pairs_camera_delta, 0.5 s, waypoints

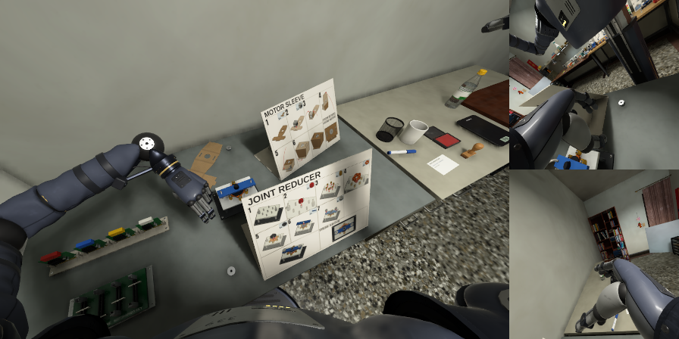R 441 -249 286, -1 -47 88, 94 -30 -15, 96, tips 15 -12 123, 21 106 124, 4 106 125, -13 107 122, -28 104 102. L -157 123 526, 22 72 66, -77 -29 57, 52, tips 15 -14 124, 23 -80 125, 6 -81 125, -10 -40 66, -22 -39 59. Base. Camera 655, 0 -62 -79

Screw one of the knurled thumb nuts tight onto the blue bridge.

R: position x=+1 y=+0 z=+0 rotation rx=+0.0 ry=+0.0 rz=+0.1 | L: position x=+84 y=+166 z=+6 rotation rx=+6.6 ry=-25.3 rz=-9.6 grip=-4 thumb thumb_x=+0 thumb_y=-2 thumb_z=+0 index index_x=+0 index_y=+1 index_z=+0 middle middle_x=+0 middle_y=+2 middle_z=+0 ring ring_x=+0 ring_y=+0 ring_z=+1 little little_x=+0 little_y=+0 little_z=+0 | base forward=+0 left=+0 turn_left=+0.0
